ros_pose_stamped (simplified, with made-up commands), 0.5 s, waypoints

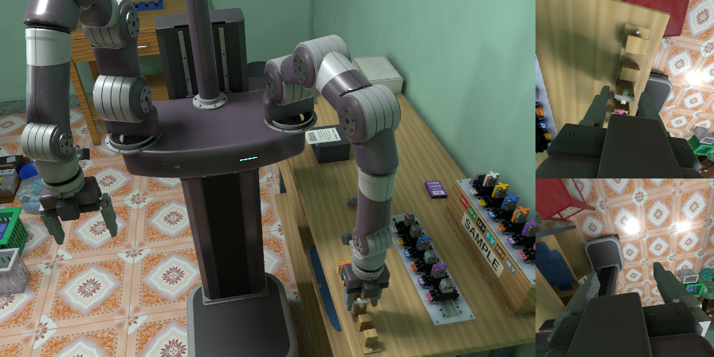R 307 -278 324, 0 0 -100, 0 -100 0, 94. L 393 292 56, -1 0 -100, 0 -100 0, 52. Base. Camera 985 2 985, -75 10 -65, 16 99 -3
right_pose: {position: {x: 0.3067, y: -0.2784, z: 0.3238}, orientation: {x: 1.000, y: 0.000, z: -0.001, w: 0.000}}
right_gripper: {position: 0.0940}
left_pose: {position: {x: 0.3926, y: 0.2916, z: 0.0560}, orientation: {x: -1.000, y: -0.002, z: 0.005, w: 0.000}}
left_gripper: {position: 0.0516}
base: {forward: 0.0000, left: 0.0000, turn_left: 0.000}

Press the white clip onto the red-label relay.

right_pose: {position: {x: 0.3062, y: -0.2785, z: 0.3239}, orientation: {x: 1.000, y: 0.000, z: 0.000, w: 0.000}}
left_pose: {position: {x: 0.3920, y: 0.2915, z: 0.0423}, orientation: {x: -1.000, y: -0.002, z: 0.004, w: 0.000}}
base: {forward: 0.0002, left: 0.0000, turn_left: 0.000}
